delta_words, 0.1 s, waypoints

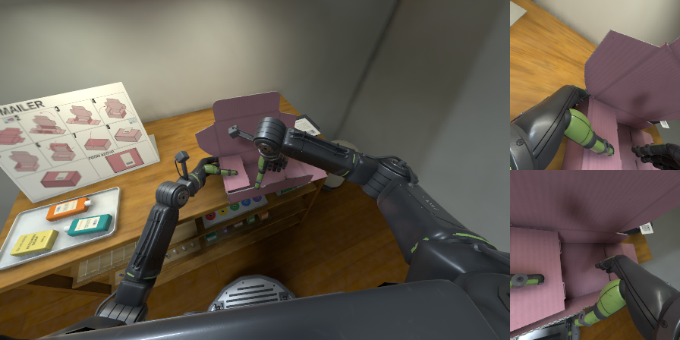R 36 491 359, -12 95 -28, 39 31 87, 96, tips 21 -13 122, 21 106 124, 4 111 124, -13 110 120, -28 107 100. L -97 493 412, 86 34 39, 48 -27 -83, 96, tips 17 11 123, 21 -103 125, 4 -103 125, -13 -105 122, -28 -101 104. Base. Head -7 52. Camera 1359, 0 78 62, 100 0 0

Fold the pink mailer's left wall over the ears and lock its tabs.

R left 20 up 11 away 18 tipnear 1 ccw 1t495498499i500503499m500499500r500500500l500500500 L right 1 down 3 tipnear 1 close 3t498495502i500503501m500503500r500501500l500503501 B500500500 E500502
